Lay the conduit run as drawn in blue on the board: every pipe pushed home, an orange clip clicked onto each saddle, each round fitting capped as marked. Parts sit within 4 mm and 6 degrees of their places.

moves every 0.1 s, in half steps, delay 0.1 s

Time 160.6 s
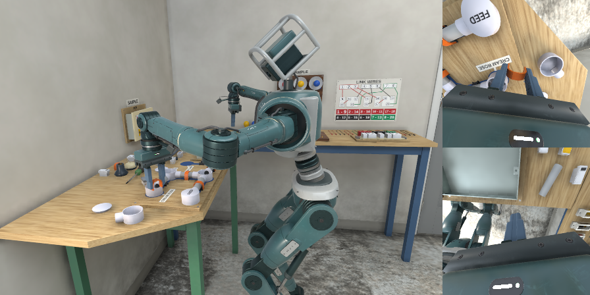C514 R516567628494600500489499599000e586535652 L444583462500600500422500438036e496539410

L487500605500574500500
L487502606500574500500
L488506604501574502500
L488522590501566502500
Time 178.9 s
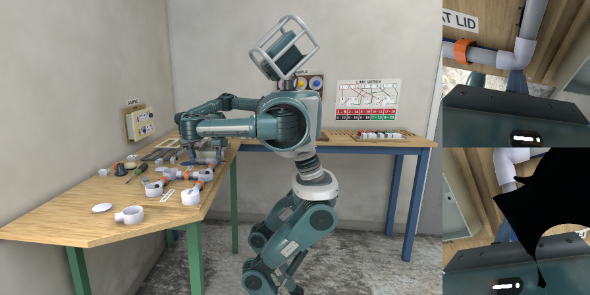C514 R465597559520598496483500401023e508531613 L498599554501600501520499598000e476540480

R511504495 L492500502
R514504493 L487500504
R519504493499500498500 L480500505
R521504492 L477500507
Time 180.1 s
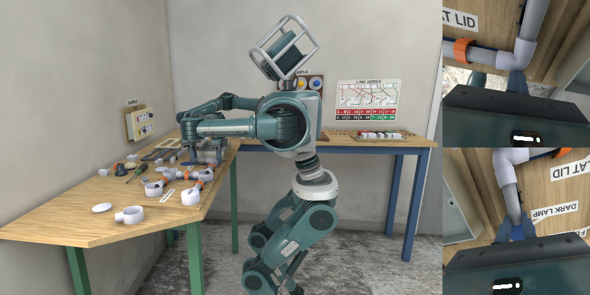C514 R466597559518598496481499402023e508530614 L498599554502600499521500598000e476540481

R505508496499504494500 L496498500
R503506496498506496500 L500498500
R501504497499508498500 L501500502
R501502497500508500500 L501500502
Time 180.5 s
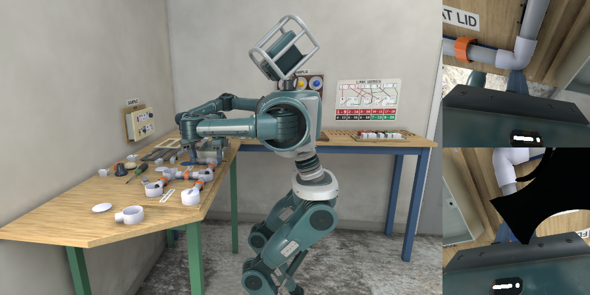C514 R466597559520598495479500402023e508531613 L498599554500600500520500598000e476540481

R500502496
hold
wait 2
R498502496498500501500
R498502496498498501500
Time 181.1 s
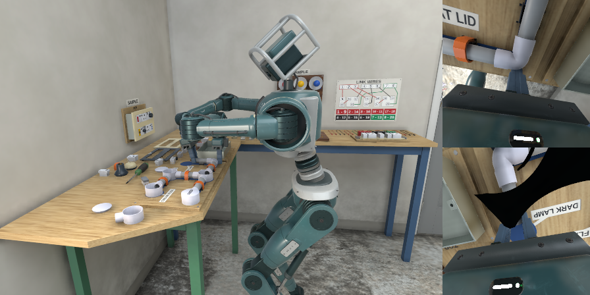C514 R466597559521598496478500402023e508531613 L498599554500600500520500598000e476540481

R498502496498496501500
R500502496499496503500
R499502498501498502500 L502500499
R500502500501500502513
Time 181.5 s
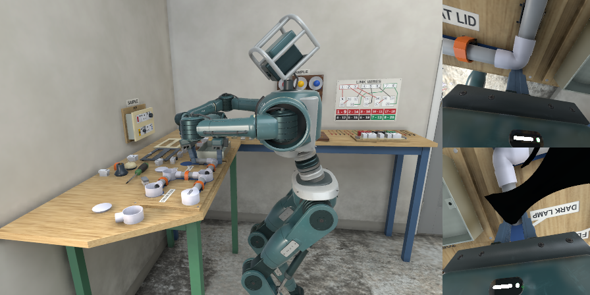C514 R466597558520598496481499402023e508531613 L498599553500600500520500598000e476540481

R500502500 L502500499
hold
R500500500500500500500
hold
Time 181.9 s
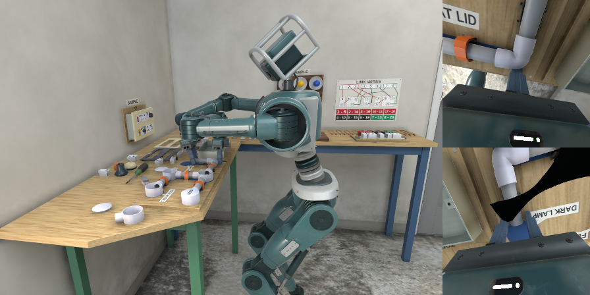C514 R466598558520598496481500402036e508531613 L499599553500600500520500598000e476540481

hold
R500484500 L500484500
R500468500 L500468500
R503452505500494500500 L498454496
R509446513501482502500 L493448490500498500500
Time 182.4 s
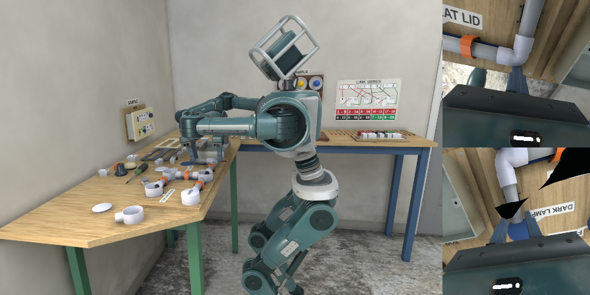C514 R466592559520598496482500402036e508528613 L498593553500600500520500598000e476537480

R521450530501458502500 L474452461499494503500
R534460546501438502500 L456468433500492504540
R537470553499428503500 L444482414500490504540
R535478554499426503500 L443494410500488504540
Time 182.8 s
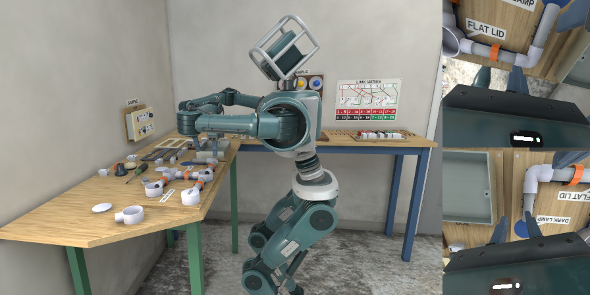C514 R472583567518598504523500403036e513524620 L490585541497600500515500599007e474533466

R536486556498426501500 L441500411500488504538
R536486556498426501500 L440502409500488504500
R534488552498428501500e544490545 L440502409501488506500e520494404
R534488552498426501500 L442502408499490507500
